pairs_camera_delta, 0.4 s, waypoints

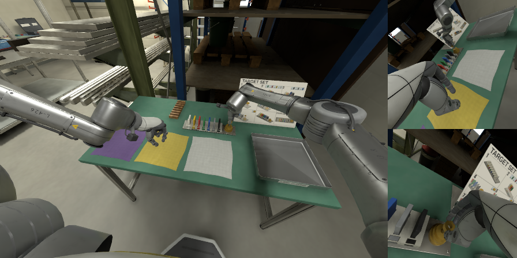R 238 -56 840, 1 71 71, 43 -64 64, 20, tips 15 29 134, 26 65 135, 7 65 135, -11 47 60. L -149 55 564, 1 72 69, -70 50 -51, 7, tips 16 -34 134, 17 -68 135, 7 -47 80, -11 -43 71. Base. Head 10 44. Camera 634, 0 -72 -70

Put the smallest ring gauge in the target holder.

R: position x=+1 y=+3 z=+1 rotation rx=+1.0 ry=-0.3 rz=-0.4 grip=-15 thumb thumb_x=+0 thumb_y=+16 thumb_z=-4 index index_x=-2 index_y=-9 index_z=-3 middle middle_x=+0 middle_y=-6 middle_z=-3 ring ring_x=+0 ring_y=-1 ring_z=+0 | L: position x=+0 y=+0 z=+0 grip=-1 thumb thumb_x=+0 thumb_y=+0 thumb_z=+0 index index_x=+0 index_y=+0 index_z=+0 middle middle_x=+0 middle_y=+1 middle_z=-1 ring ring_x=+0 ring_y=+0 ring_z=+0 | base forward=+0 left=+0 turn_left=+0.0 | head pan=+0.0 tilt=+0.2
